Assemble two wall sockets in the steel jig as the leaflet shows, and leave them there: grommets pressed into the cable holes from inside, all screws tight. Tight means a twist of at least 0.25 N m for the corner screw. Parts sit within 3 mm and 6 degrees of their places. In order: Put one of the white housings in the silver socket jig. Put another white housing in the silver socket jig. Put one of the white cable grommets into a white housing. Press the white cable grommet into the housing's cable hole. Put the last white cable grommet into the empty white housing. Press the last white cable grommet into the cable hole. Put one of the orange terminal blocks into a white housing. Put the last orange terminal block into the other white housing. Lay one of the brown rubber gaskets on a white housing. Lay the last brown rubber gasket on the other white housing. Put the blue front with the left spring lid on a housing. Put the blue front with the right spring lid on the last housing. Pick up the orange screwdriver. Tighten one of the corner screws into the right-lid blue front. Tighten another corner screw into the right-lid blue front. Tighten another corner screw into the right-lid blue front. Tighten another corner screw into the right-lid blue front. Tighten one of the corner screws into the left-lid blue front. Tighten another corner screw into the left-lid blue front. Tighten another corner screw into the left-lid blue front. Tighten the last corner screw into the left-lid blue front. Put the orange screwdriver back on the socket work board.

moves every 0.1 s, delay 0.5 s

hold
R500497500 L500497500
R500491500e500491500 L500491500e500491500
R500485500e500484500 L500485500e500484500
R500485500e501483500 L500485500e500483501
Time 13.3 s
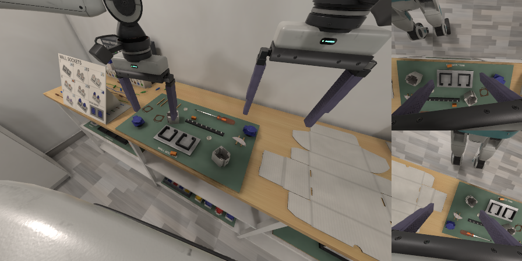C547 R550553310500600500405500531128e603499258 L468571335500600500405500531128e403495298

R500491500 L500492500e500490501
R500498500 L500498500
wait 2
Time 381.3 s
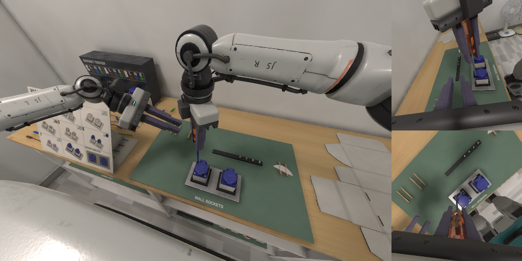C547 R503585313501600499535499406025e570520282 L488584331584555500487519403020e375545282

R501499500501443500500
R501500500500440500500
R501500500500440500500
R501500500500441500500
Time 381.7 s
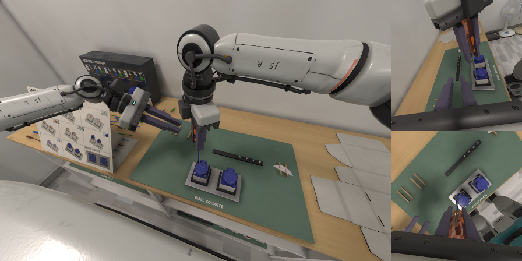C547 R504585313500600499536499407025e571520281 L488584331584555500487519403020e375545282

R500500500500441500500
R500500500500441500500
R501500501500440500500
R501500501500440500500
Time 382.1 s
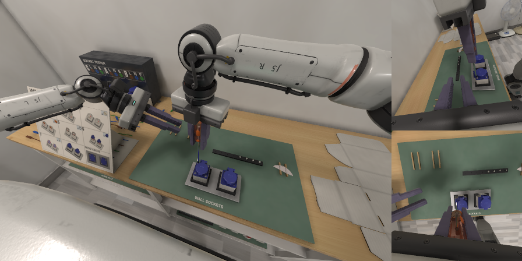C547 R504585313500600500592500460025e572522282 L488584331584555500487519403020e375545282

R501500501500441500500
R500500501500441500500
R500500500500440500500
R499500500500440500500
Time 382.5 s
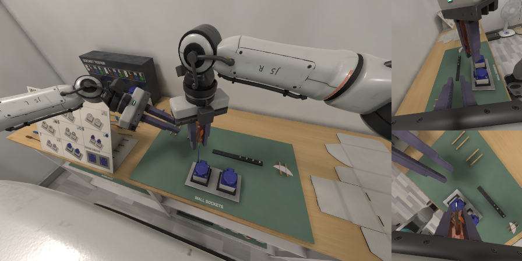C547 R504585313500600500589500546025e572525282 L488584331584555500487519403020e375545282

R500500501500441500500
R500499501500441500500
R500500501500440500500
R499500500500440500500
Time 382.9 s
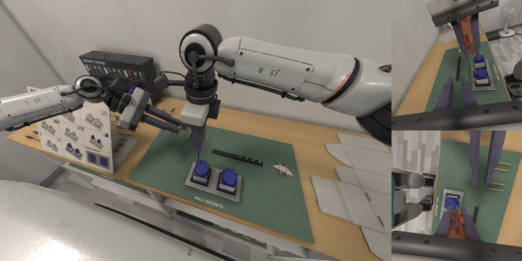C547 R505585313500600500519500598025e572526282 L488584331584555500487519403020e375545282

R499500500500441500500
R499500500500441500500
R499500500500440500500
R499500500500444500500
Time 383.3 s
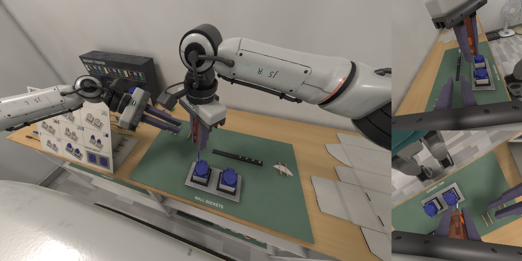C547 R504585313500600500435500576025e572528282 L488584331584555500487519403020e375545282

R499503500500466500500
R500506500500492500500
R500506500500523499500
R501507501500548499500
